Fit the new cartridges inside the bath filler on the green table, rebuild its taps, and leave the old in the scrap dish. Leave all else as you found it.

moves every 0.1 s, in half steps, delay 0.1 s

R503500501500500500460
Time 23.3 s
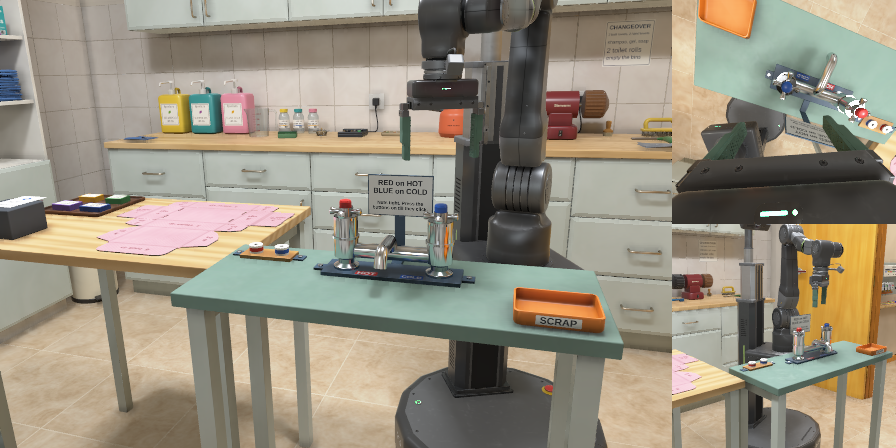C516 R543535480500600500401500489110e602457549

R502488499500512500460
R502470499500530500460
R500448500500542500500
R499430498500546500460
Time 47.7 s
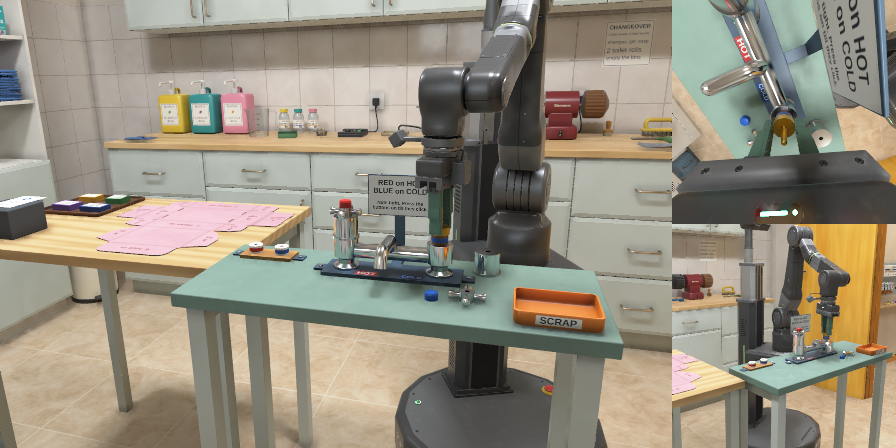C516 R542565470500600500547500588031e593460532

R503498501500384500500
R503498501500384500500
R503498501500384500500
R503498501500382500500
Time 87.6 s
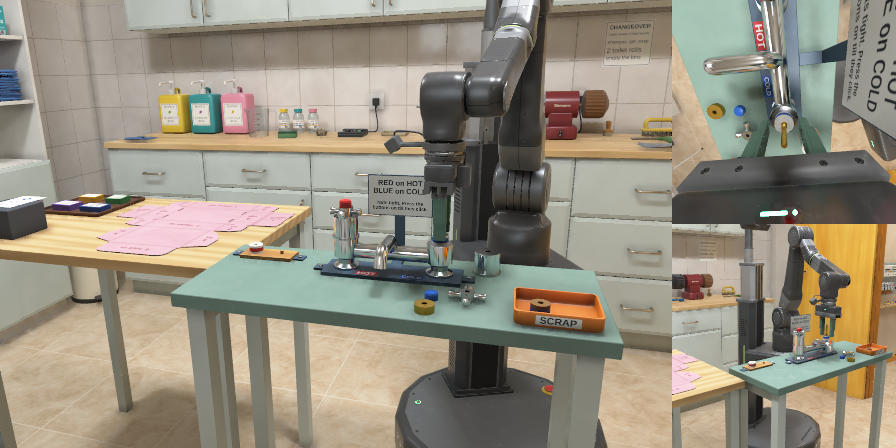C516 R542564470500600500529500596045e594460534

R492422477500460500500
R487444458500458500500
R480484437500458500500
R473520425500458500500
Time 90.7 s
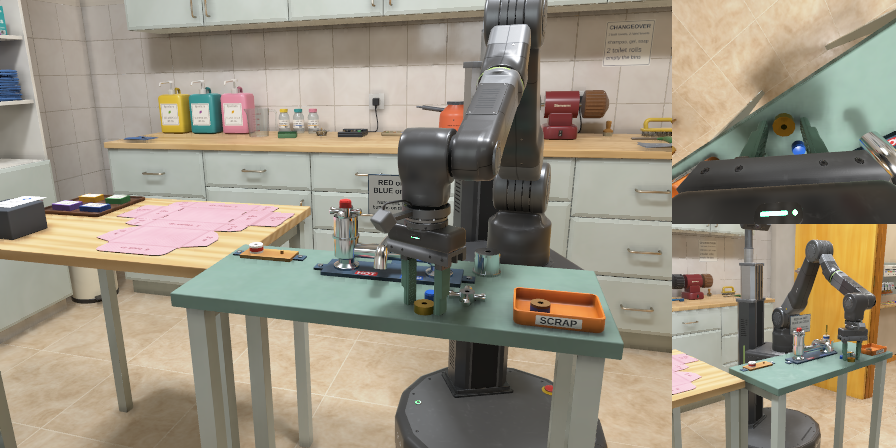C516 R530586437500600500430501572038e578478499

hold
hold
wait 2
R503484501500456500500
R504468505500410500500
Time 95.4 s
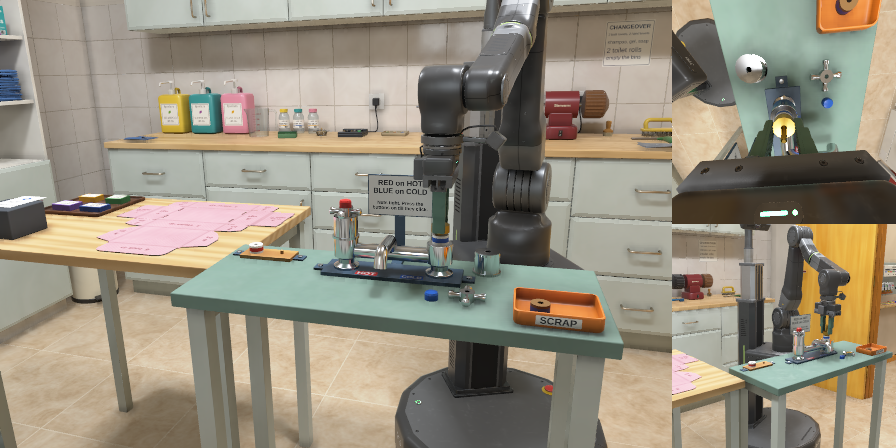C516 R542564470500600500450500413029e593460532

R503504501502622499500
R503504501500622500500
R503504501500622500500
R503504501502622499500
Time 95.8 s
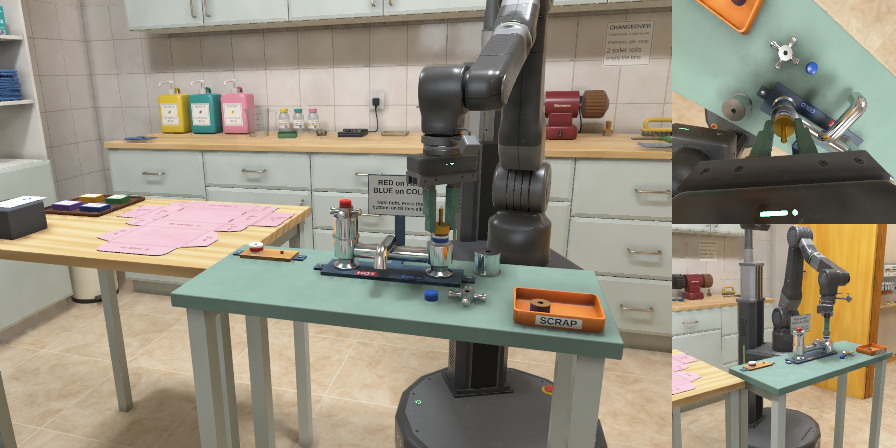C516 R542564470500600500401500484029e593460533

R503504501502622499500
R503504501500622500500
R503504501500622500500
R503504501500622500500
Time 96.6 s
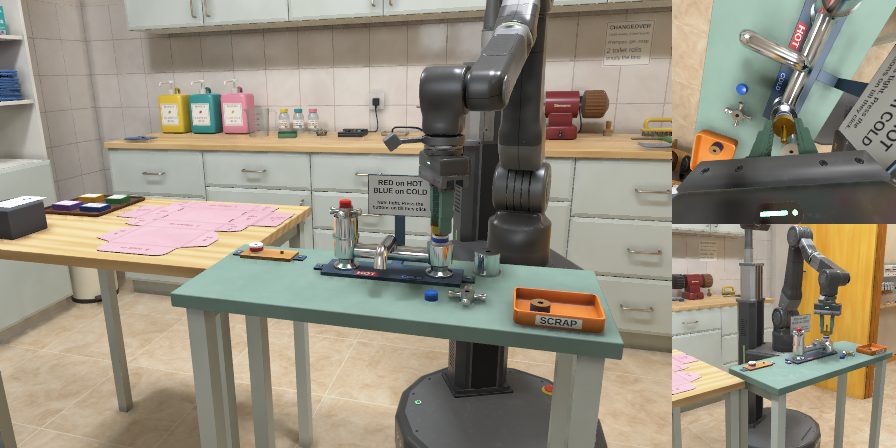C516 R542565470500600500504500600029e593460532

R503504501500622500500
R503504501500622500500
R503504501500622500500
R503504501500622500500
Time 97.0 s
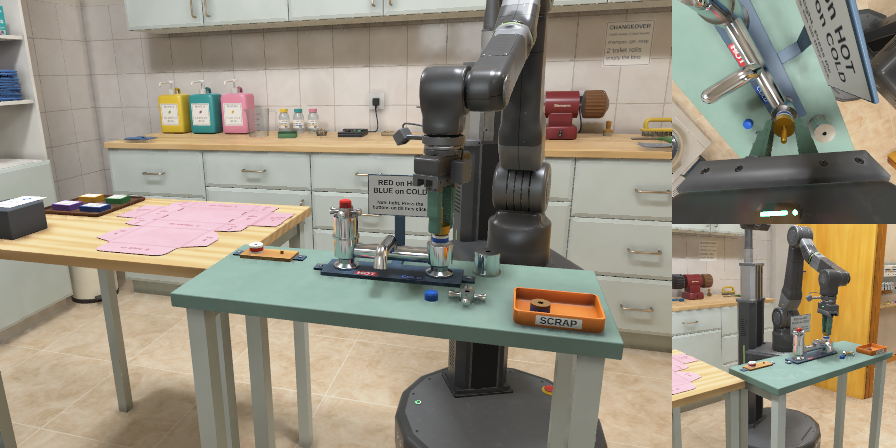C516 R542565470500600500580500560029e593460532

R501504502500622500500
R501504502500614500511
R501504502500574500500
R503504501500530500500
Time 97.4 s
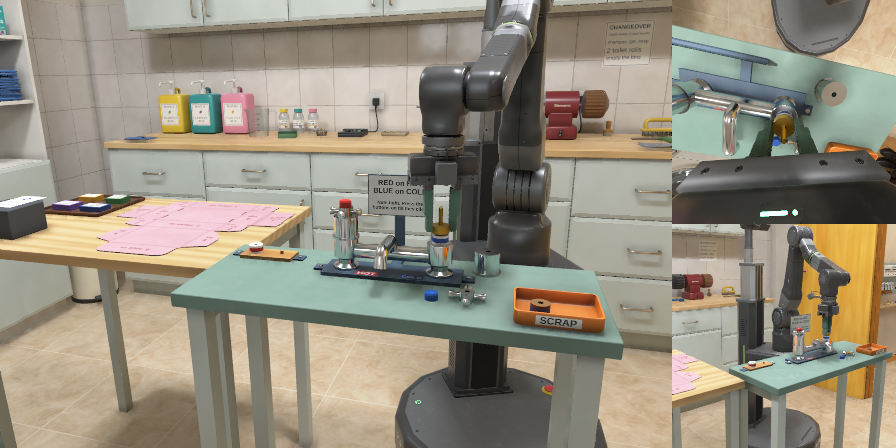C516 R542565470500600500598500482029e593460532

hold
hold
R500498500
hold
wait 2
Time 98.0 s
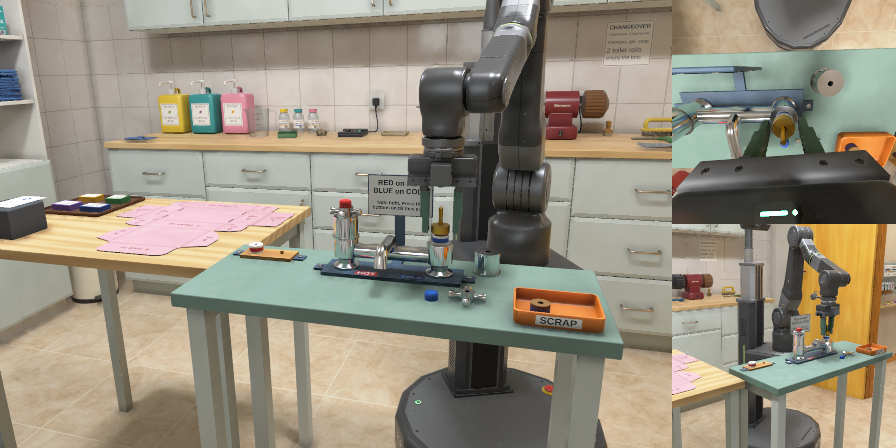C516 R542565470500600500597500476040e593460532

R501498502500452500500
R503498501500404500500
R503498501500386500500
R503498501500384500500
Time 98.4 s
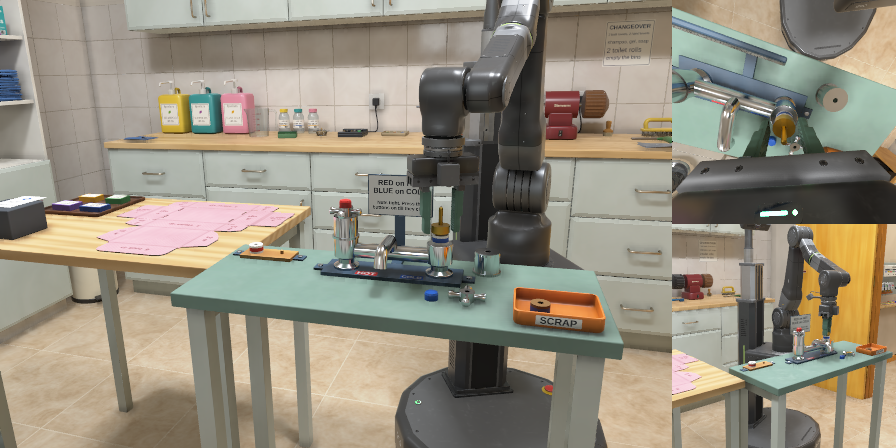C516 R542565470500600500598500520040e593460532

R501496502500384500500
R501496502500384500500
R501498502499384498500
R501498502499382498500
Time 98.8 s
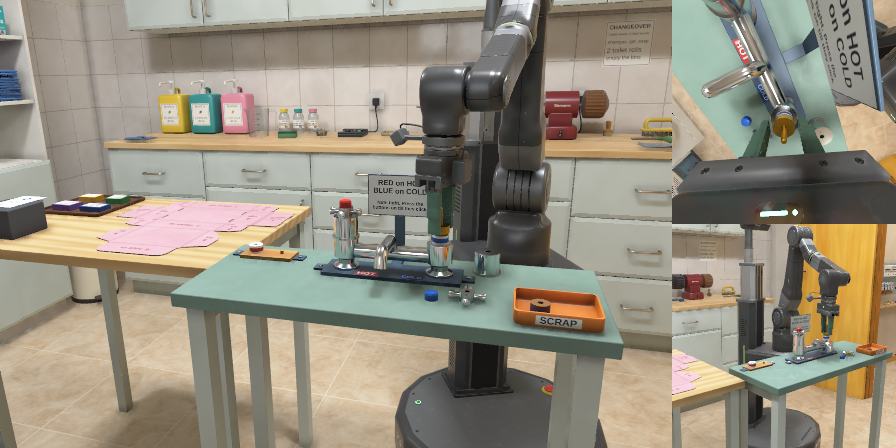C516 R542565470500600500540500592040e593460532

R501498502500382500500
R503498501500384500500
R503500501500384500500
R503500501500384500500
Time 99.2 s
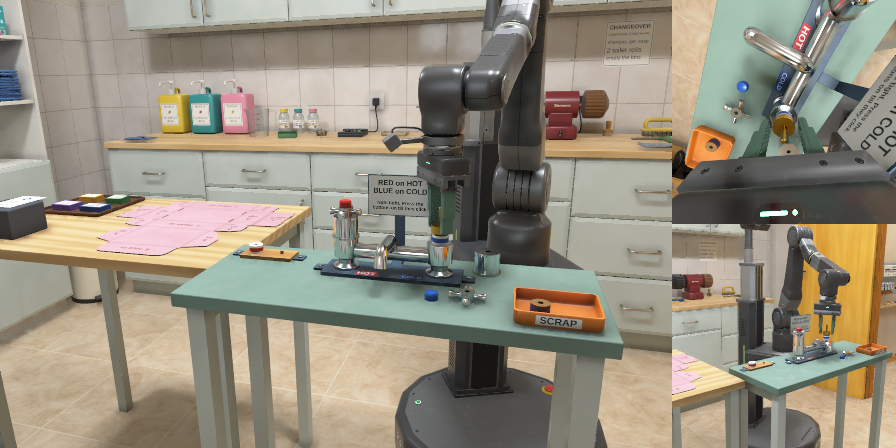C516 R542565470500600500456500590040e593460532

R501500502500384500500
R500498500500384500500
R500498500500384500500
R503500501500382500500
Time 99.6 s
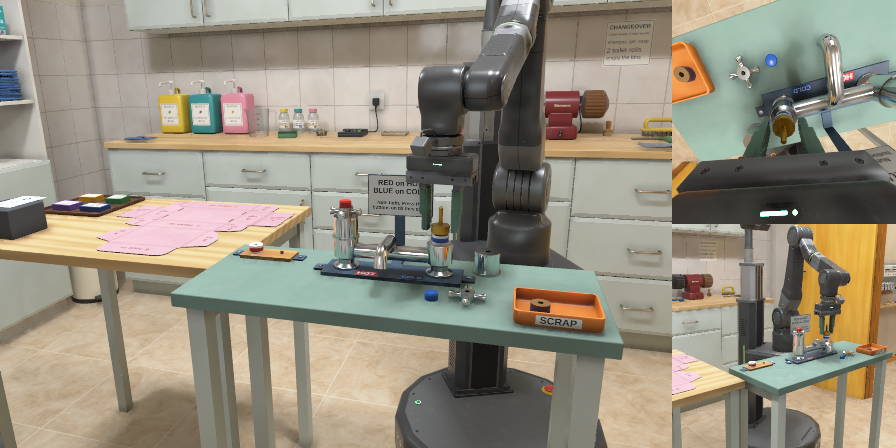C516 R542564470500600500407500536040e593460532

R503500501500382500500
R503498501500384500500
R501498502500384500500
R501500502498384501500
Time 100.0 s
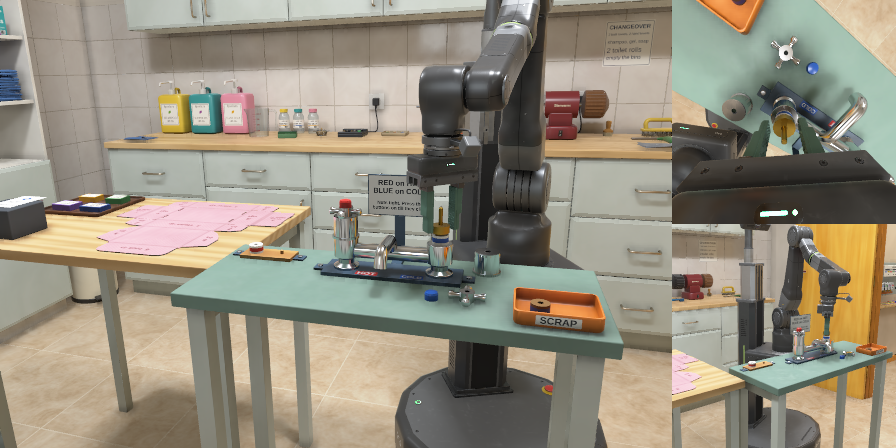C516 R542564470500600501417500444040e593460532

R501500502498384501500
R503498501500392500479
R502498499500430500500
hold
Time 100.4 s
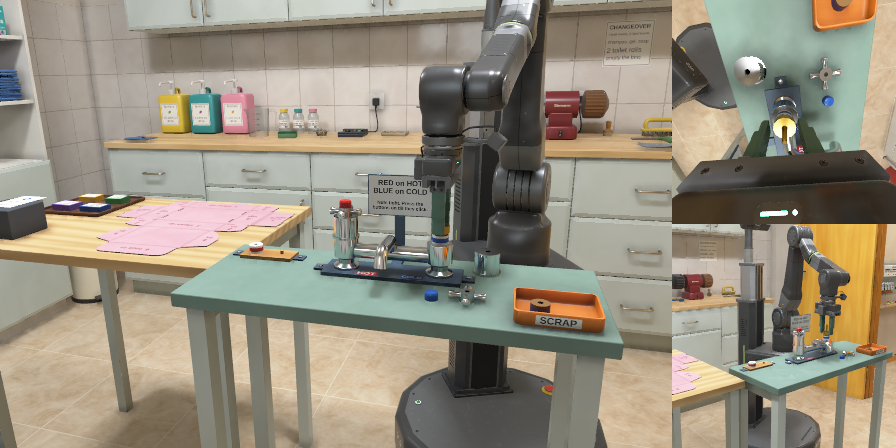C516 R542565470500600500475500403036e593460532

R501500502500496500500
hold
hold
R501500502500508500500
R501500502500548500500
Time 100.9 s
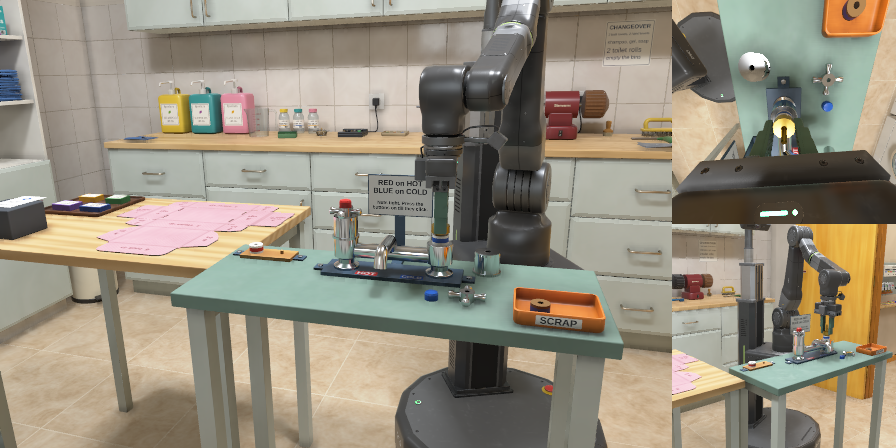C516 R542565470500600500475500403029e593460532

R501500502500592500500
R501500502500612500500
R501500502500616500500
R501500502500616500500
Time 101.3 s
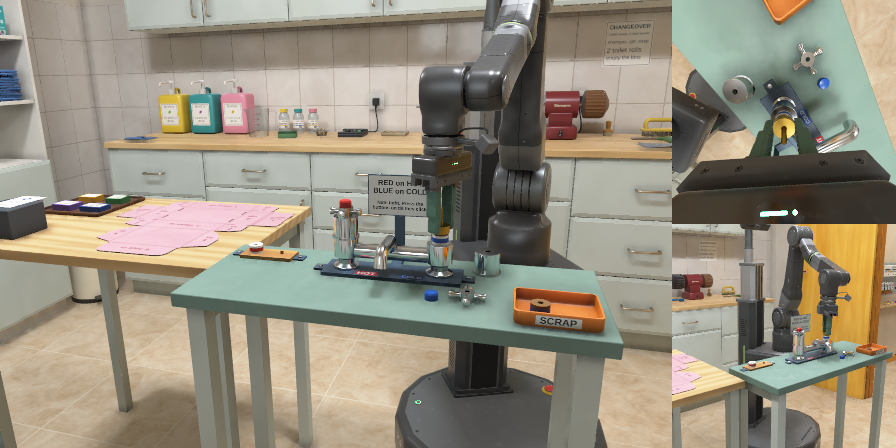C516 R542565470500600500416500446029e593460532

R501500502500616500500
R501500502500616500500
R501500504500618500500
R501500504500618500500
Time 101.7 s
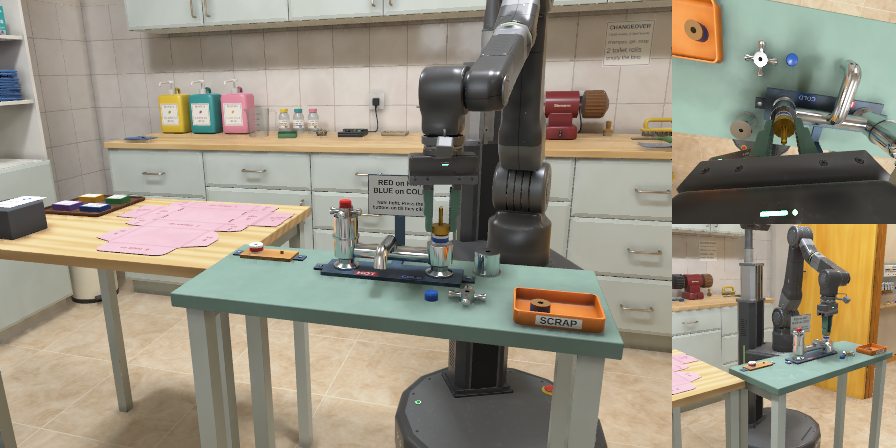C516 R542565470500600500404500529029e593460532

R503500503500616500500
R503500503500616500500
R503500503500616500500
R503500501500616500500
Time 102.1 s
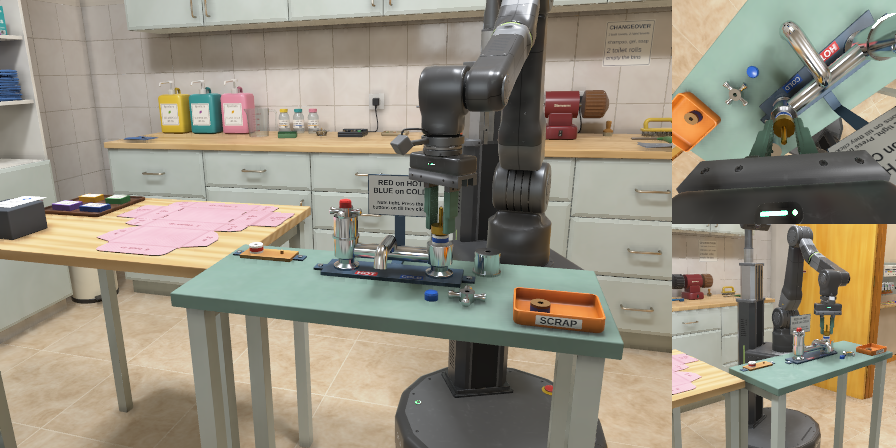C516 R542565470500600500459500591029e593460532

R503500501500616500500
R503500501500618500500
R503500501500618500500
R503500501500616500500
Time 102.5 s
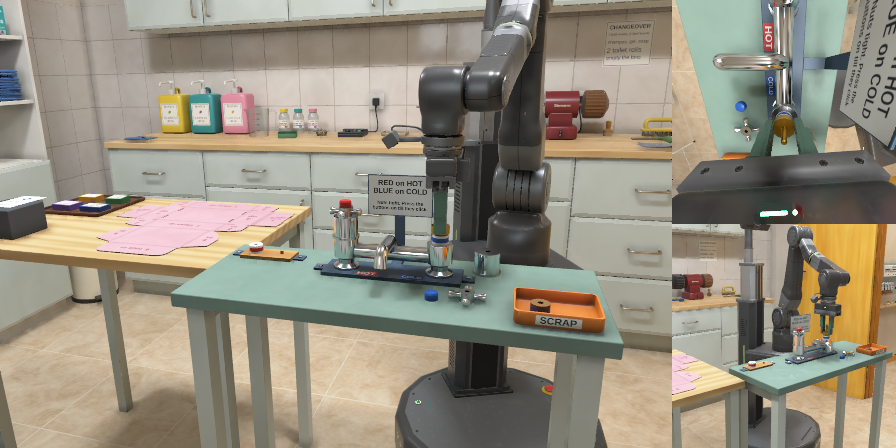C516 R542565470500600500542500591029e593460532

R503500501500616500500
R503500501500616500500
R503500501500616500500
R503500501500618500500
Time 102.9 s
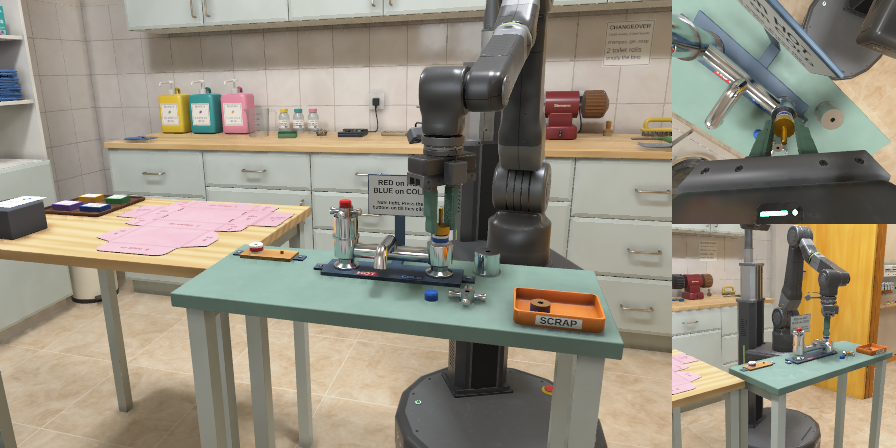C516 R542565470500600500596500528029e593460532

R502500499500610500511
R502500499500570500500
hold
hold
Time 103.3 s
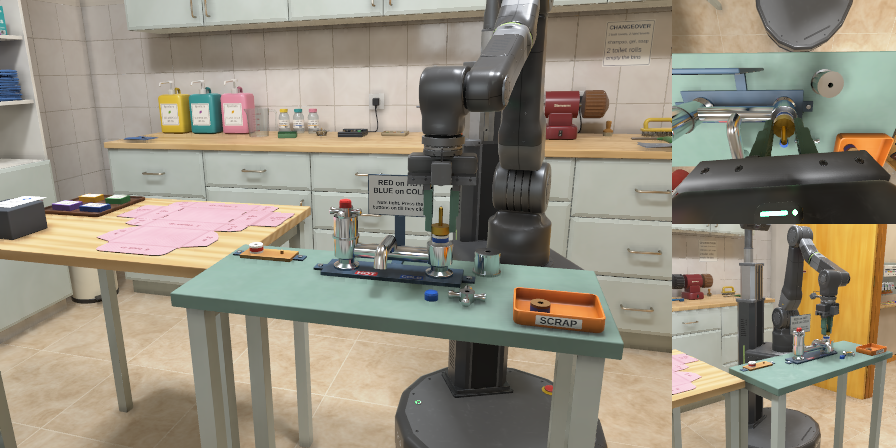C516 R542565470500600500597500476040e593460532

hold
hold
R501498502500452500500
R501498502500406500500
R501498502500386500500
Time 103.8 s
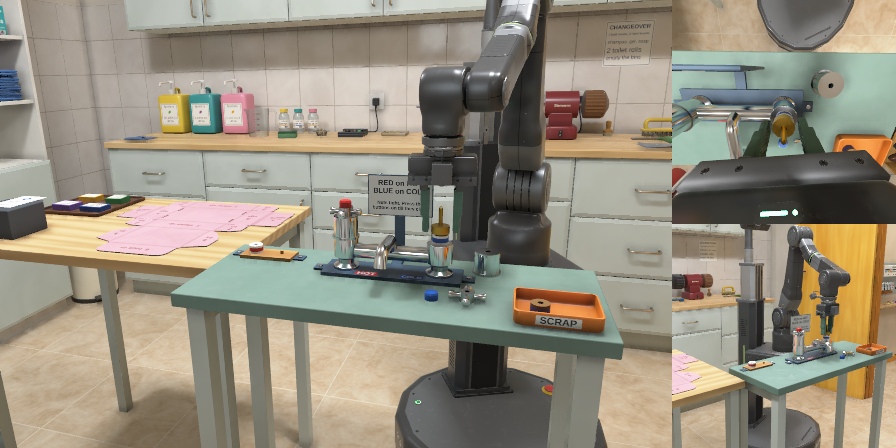C516 R542565470500600500599500489040e593460532

R503500501500384500500
R503500501500382500500
R503498501500382500500
R500498500499384498500
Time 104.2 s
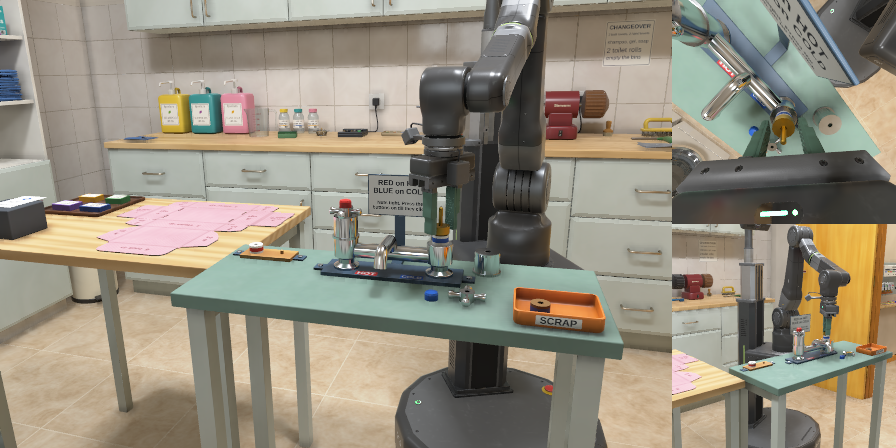C516 R542565470500600500566500575040e593460532

R500498500499384498500
R501500502500384500500
R503500501500384500500
R503498501500384500500
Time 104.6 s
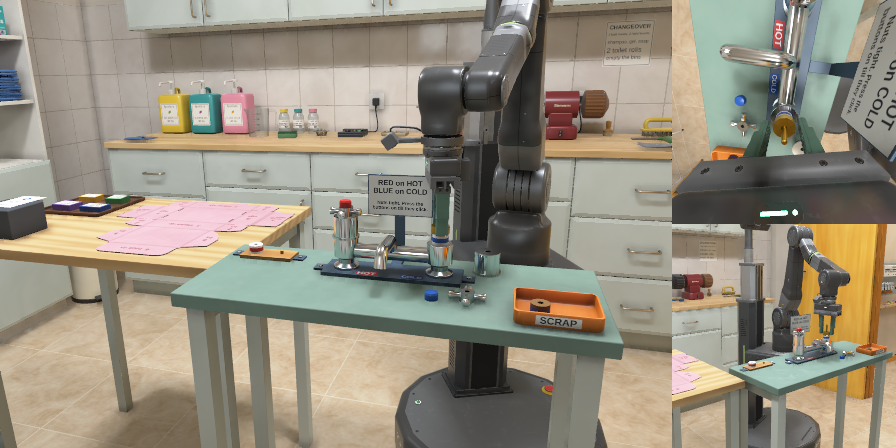C516 R542565470500600500487500599040e593460532

R501498502500384500500
R501498502500384500500
R501500502500382500500
R503500501500382500500
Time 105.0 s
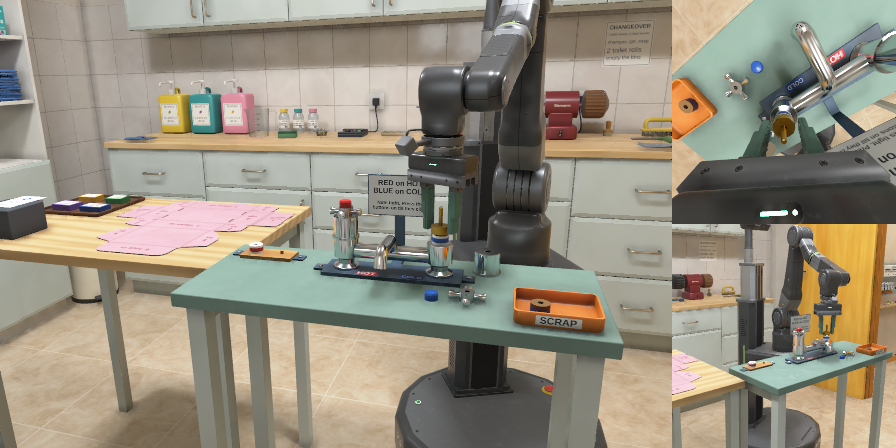C516 R542565470500600500417500555040e593460532

R503500501500384500500
R502498499500384500500
R500498500500384500500
R501498502500384500500
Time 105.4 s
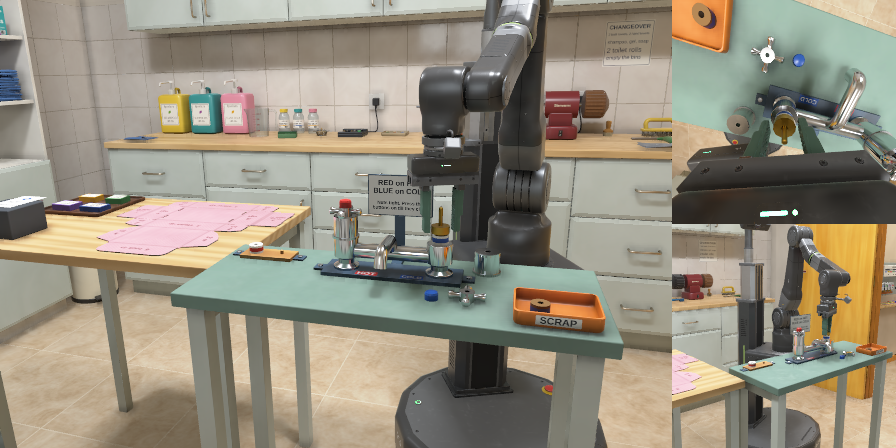C516 R542565470500600500404500473040e593460532

R501500502500384500500
R503500501500384500500
R503500501500390500479
R501498502500430500500
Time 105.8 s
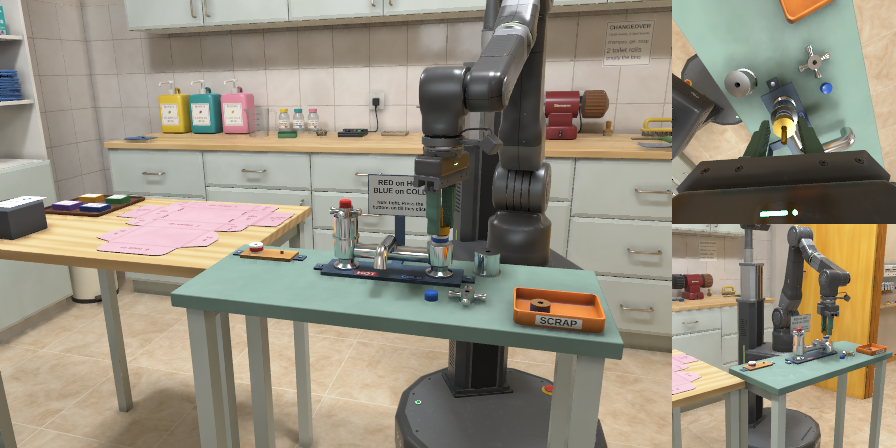C516 R542565470500600501448500415040e593460532

hold
hold
hold
hold
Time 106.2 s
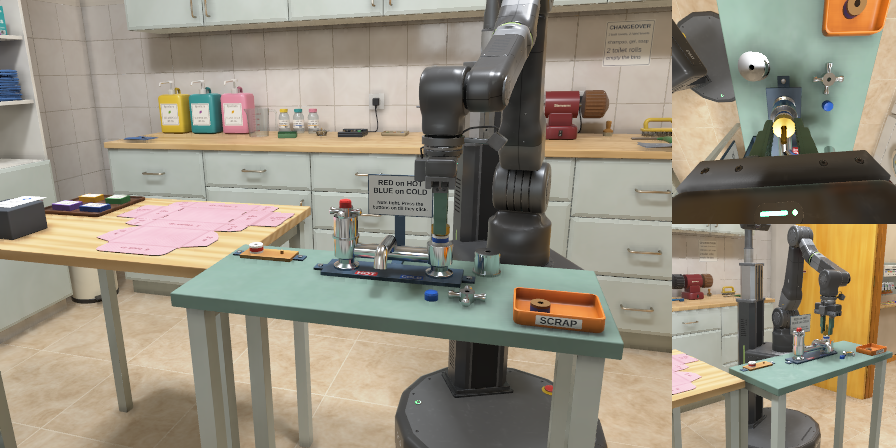C516 R542565470500600501476501403029e593460532

R503500501500508500500
R503500501500546500500
R503500501500590500500
R503500501500612500500
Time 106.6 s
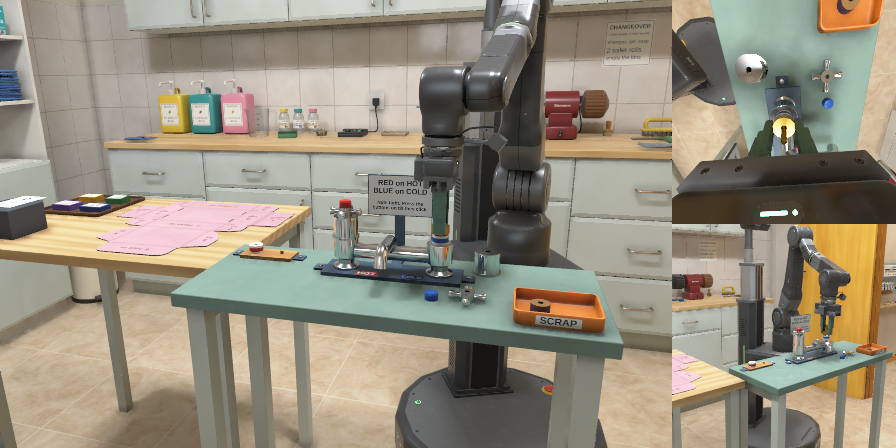C516 R542565470500600501455500411029e593460532

R503500501500616500500
R503500501500616500500
R503500501500616500500
R503500501500618500500
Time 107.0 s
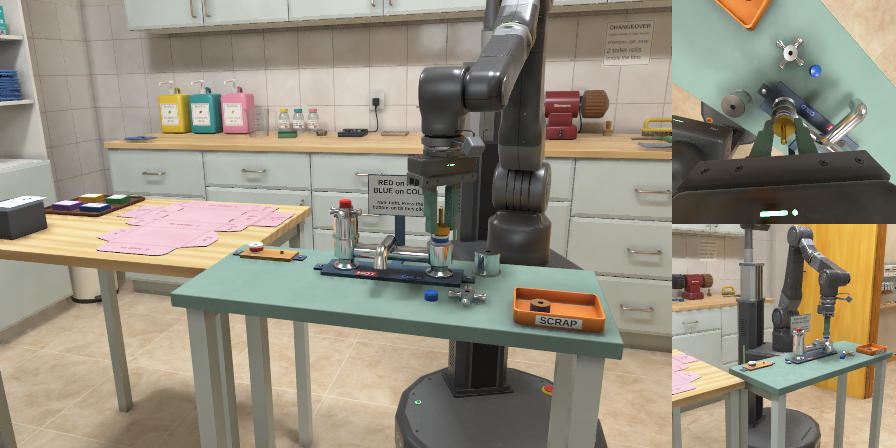C516 R542565470500600500406500465029e593460532

R503500501500618500500
R503500501500616500500
R503500501500616500500
R503500501500616500500
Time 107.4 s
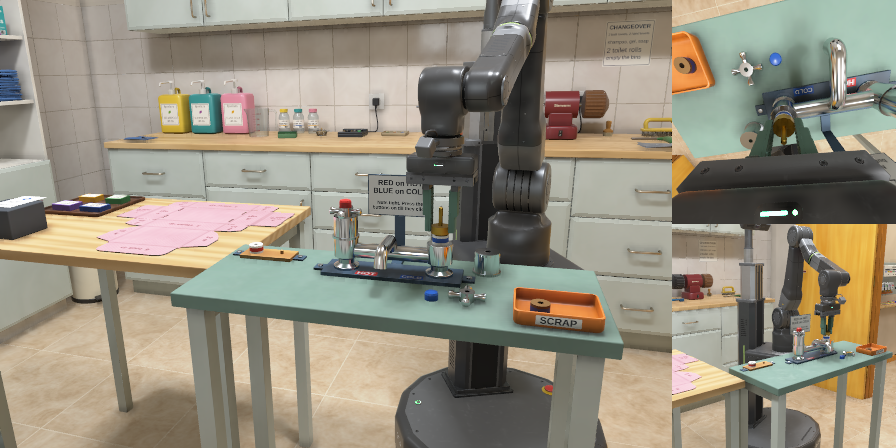C516 R542565470500600500418500557029e593460532

R503500501500616500500
R503500501500618500500
R503500501500618500500
R503500501500616500500
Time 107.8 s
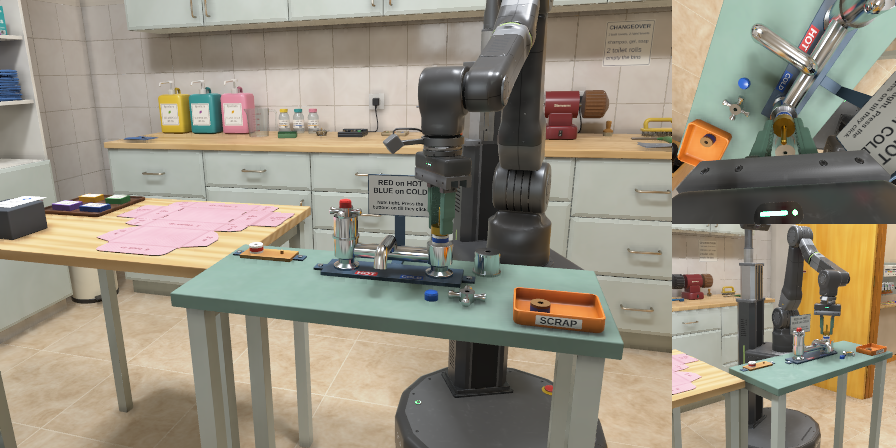C516 R542565470500600500490501599029e593460532

R503500501500616500500
R503500501502616499500
R503500501502616499500
R503500501500616500500
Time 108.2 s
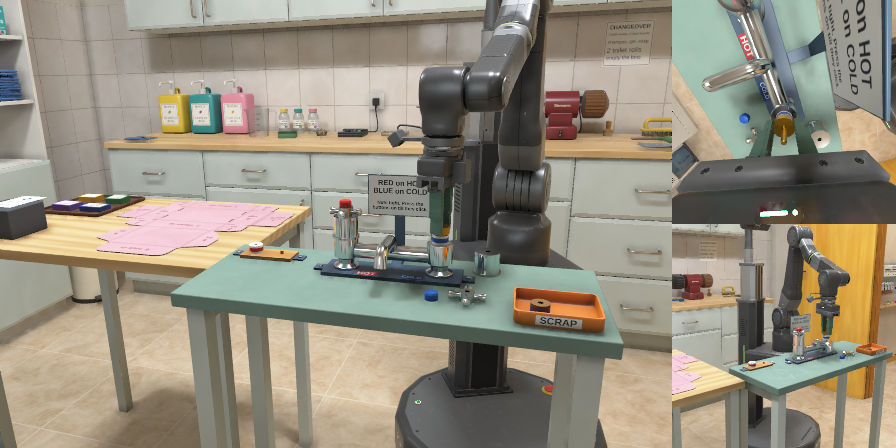C516 R542565470500600500568500573029e593460532

R503500501500618500500
R503500501500618500500
R503500501500608500511
R503500501500568500500
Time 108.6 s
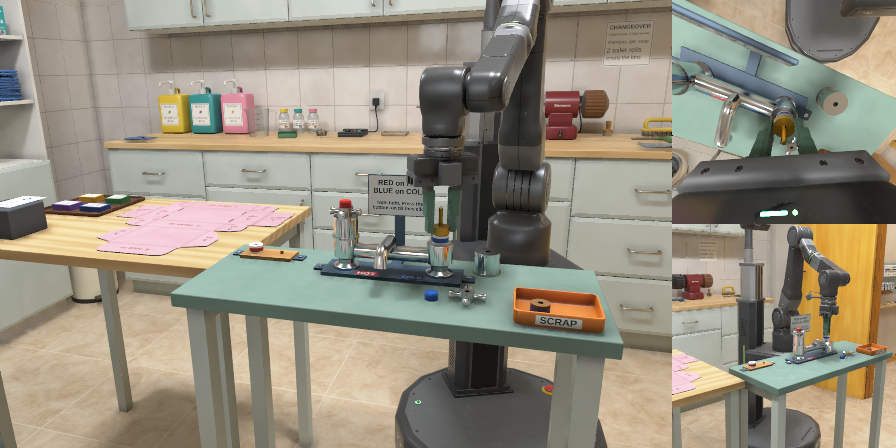C516 R542565470499600500600501507029e593460532

R503500501500526500500
hold
hold
hold
R500498500500452500500
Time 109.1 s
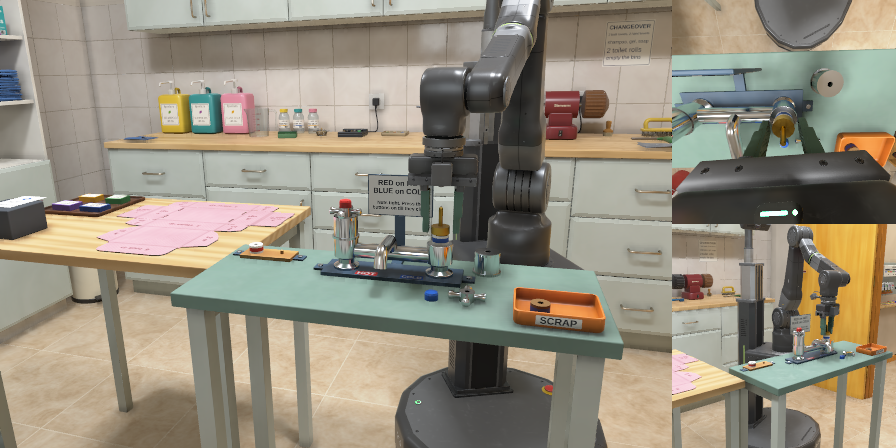C516 R542565470500600500597500476040e593460532

R501498502500406500500
R501498502500386500500
R501498502500384500500
R500500500500382500500
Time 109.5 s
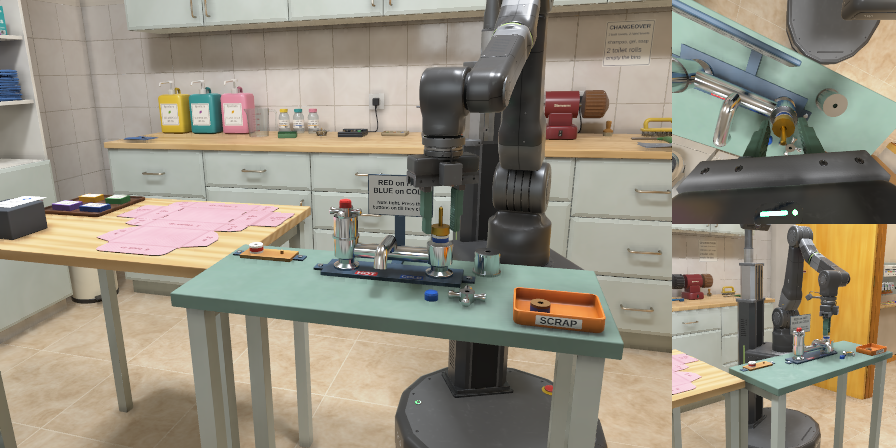C516 R542565470500600500592500540040e593460532

R502500499500384500500
R503498501500384500500
R503498501500384500500
R501498502500384500500
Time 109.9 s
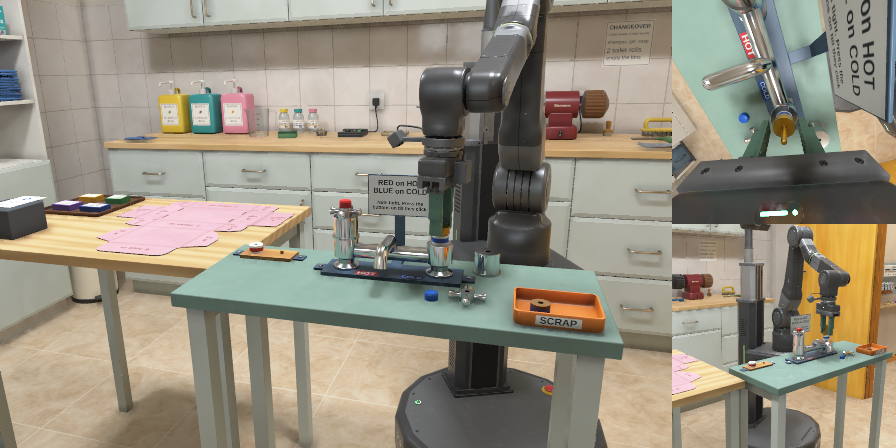C516 R542565470500600500529500596040e593460532

R500500500500382500500
R501500502500382500500
R503500501500384500500
R503498501500384500500
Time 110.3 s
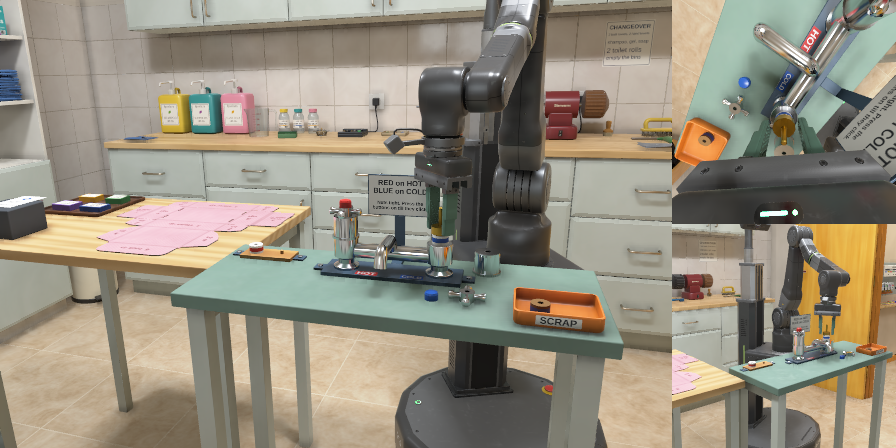C516 R542565470500600500456500590040e593460532

R503498501500384500500
R501498502500384500500
R501498502500384500500
R500500500500384500500
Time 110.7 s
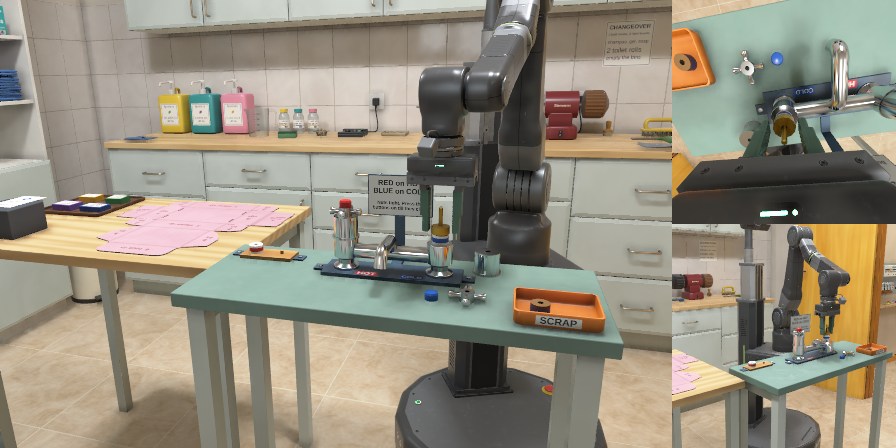C516 R542565470500600500401500516040e593460532

R502500499500384500500
R503500501500382500500
R501498502500382500500
R501498502498384501500
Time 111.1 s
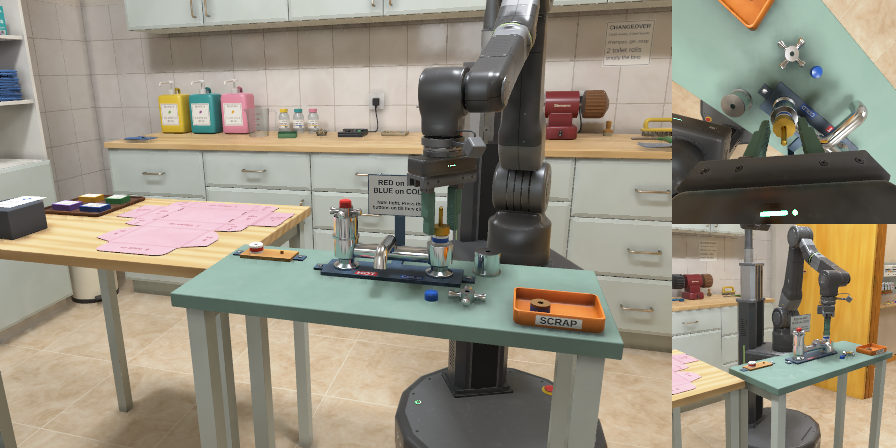C516 R542565470500600500417501444040e593460532

R501498502498392501479
R503500501500432500500
R502500499500474500500
hold
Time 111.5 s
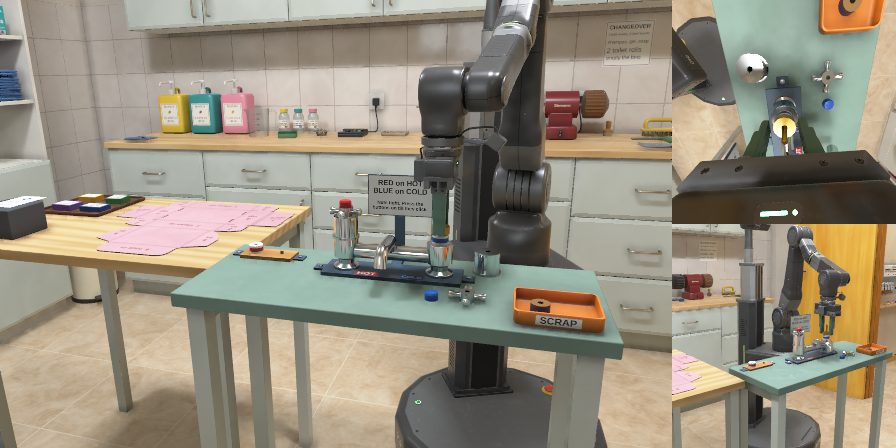C516 R542565470500600500474500403040e593460532

R501498502
hold
R501498502500508500500
R501498502500548500500
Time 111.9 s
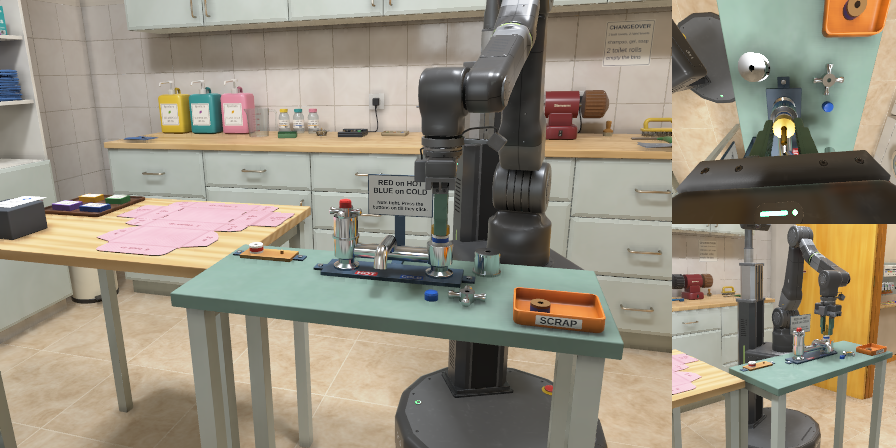C516 R542565470500600500476500403029e593460532

R501498502501590502500
R501498502501612502500
R501498502500616500500
R501498502500616500500
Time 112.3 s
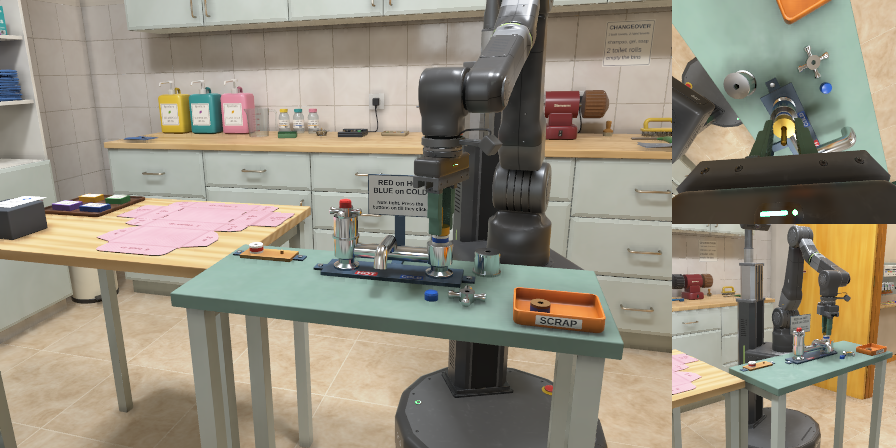C516 R542565470500600500422500437029e593460532

R501498502500616500500
R501498502500618500500
R501498502502618499500
R503498503502616499500
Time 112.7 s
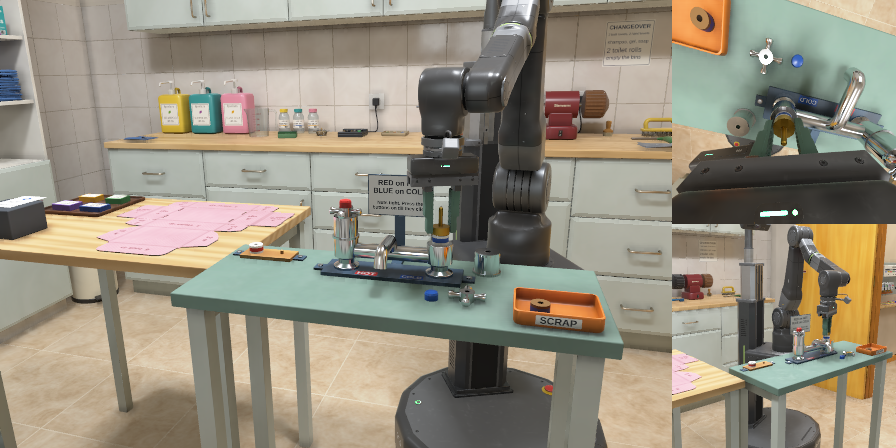C516 R542565470500600500402500518029e593460532

R503498503500616500500
R503498503500616500500
R503498501500616500500
R503500501500618500500
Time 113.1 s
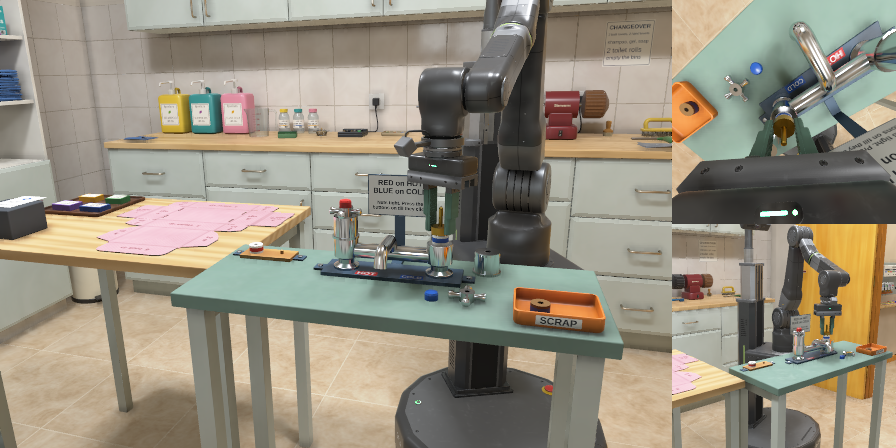C516 R542565470500600500449500586029e593460532

R503500501500618500500
R503500501500616500500
R503500501500616500500
R503500501500616500500
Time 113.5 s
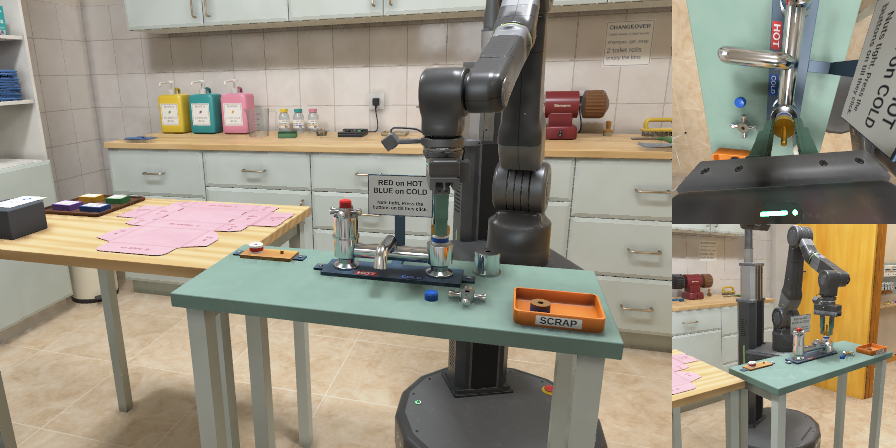C516 R542565470500600500532500595029e593460532

R503500501500616500500
R503500501500618500500
R503500501500618500500
R503500501500616500500
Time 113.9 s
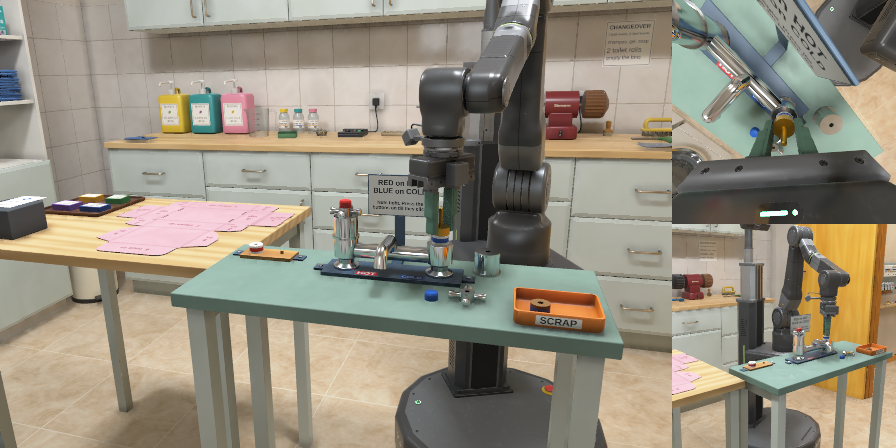C516 R542565470499600500588501548029e593460532

R502500499500608500511
R502500499500570500500
hold
hold
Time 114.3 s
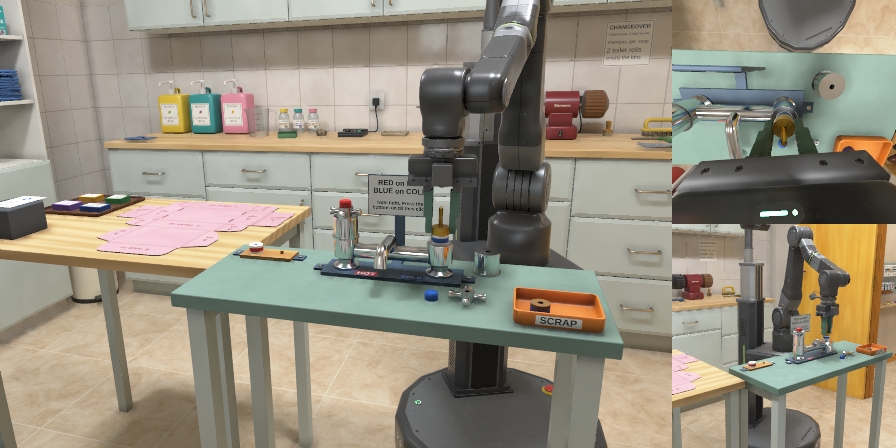C516 R542565470500600500597501476029e593460532

hold
R501498502
hold
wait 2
R503498501500454500500
